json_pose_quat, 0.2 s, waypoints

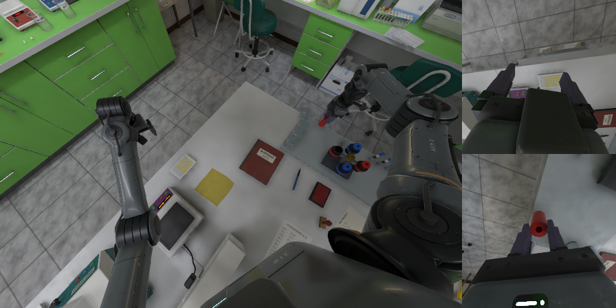R 364 -733 95, 0 -1 -100, -77 64 0, 34. L 663 146 228, 14 10 -98, 4 -99 -10, 94. Camera 208 -28 813, 31 -18 -93, -50 -86 0
{"right": {"position": [0.364, -0.733, 0.095], "rotation": [0.001, 0.425, -0.905, 0.003], "gripper": 0.034}, "left": {"position": [0.663, 0.146, 0.228], "rotation": [0.051, -0.996, -0.016, -0.070], "gripper": 0.094}}

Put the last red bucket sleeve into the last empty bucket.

{"right": {"position": [0.341, -0.722, 0.126], "rotation": [-0.007, 0.425, -0.905, -0.002], "gripper": 0.025}, "left": {"position": [0.662, 0.145, 0.228]}}
